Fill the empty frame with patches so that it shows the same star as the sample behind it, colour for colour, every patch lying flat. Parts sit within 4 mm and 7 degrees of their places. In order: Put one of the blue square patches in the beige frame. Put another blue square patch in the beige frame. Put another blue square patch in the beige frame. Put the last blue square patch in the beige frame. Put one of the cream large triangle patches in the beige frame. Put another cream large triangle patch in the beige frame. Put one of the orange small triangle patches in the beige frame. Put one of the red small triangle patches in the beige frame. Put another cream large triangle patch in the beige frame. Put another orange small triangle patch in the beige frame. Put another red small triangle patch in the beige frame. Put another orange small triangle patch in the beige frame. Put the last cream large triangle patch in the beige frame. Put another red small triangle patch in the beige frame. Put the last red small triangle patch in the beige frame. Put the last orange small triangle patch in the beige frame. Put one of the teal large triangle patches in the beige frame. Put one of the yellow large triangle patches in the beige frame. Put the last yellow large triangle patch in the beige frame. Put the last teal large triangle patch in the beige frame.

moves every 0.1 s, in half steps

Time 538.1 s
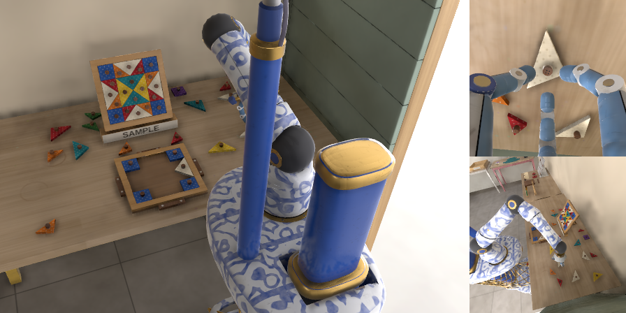C541 R525761592500600500498500600032t500476646i521512647m479512647e495650535

hold
R500498500500502500500
hold
R500500500500500500500
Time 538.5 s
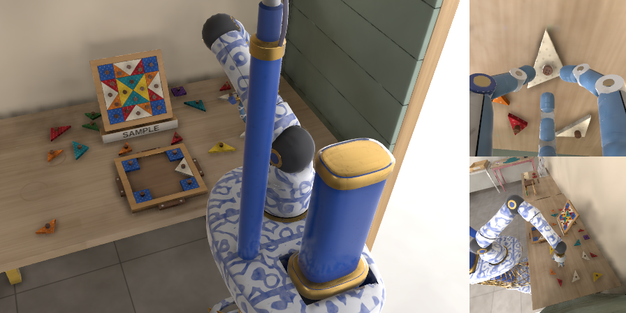C541 R526761592500600500498500600032t500476646i521512647m479512647e495650535

R499502498t500502501i497498500m503499500
R500518500t500504501i495497500m505498500
R500532500t500505500m505497500
R500530500t500506500i495497500m505497500
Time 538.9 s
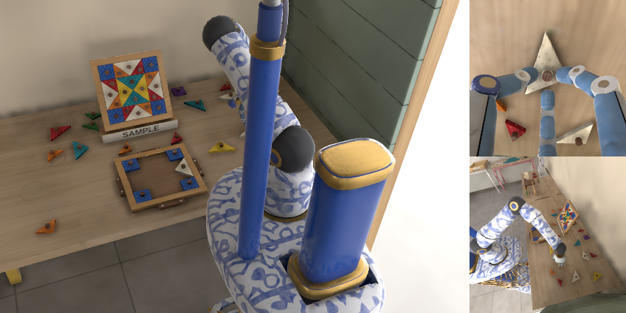C541 R525766592500600500498500600023t500480647i516510647m483510647e495652536

R502520499t500506500i495497500m505497500
R502510499t500505500i495497500m505497500e494510502
Rt500506500i495497500m505497500
Rt500506499i494496499m505497499
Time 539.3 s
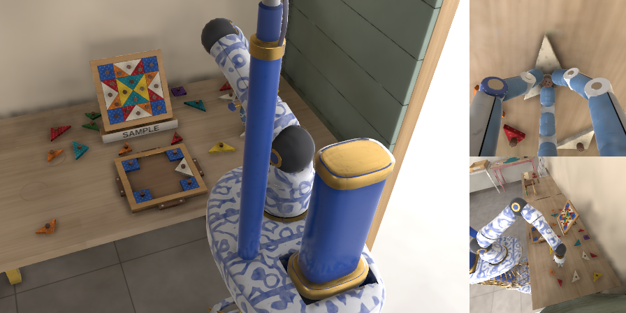C541 R525768592500600500498500600011t500486647i511507648m488507647e495655537

R500500500t500501499i499499499m505497499
Rt500503498i496497497m504498498
R500500500t500508496i491494494m508495495
R500492500t500512494i486492491m512493492
R500482500t500513494i485491491m513492492
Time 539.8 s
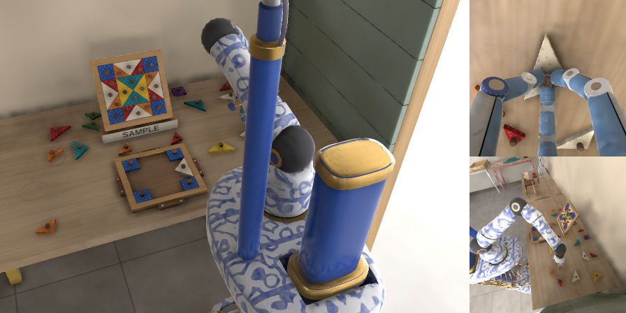C541 R525767592500600500498500600008t500487647i510506646m490506646e495654537

R500470500
R498462497
R485458484500498500500i486491492
R468460464500496500500
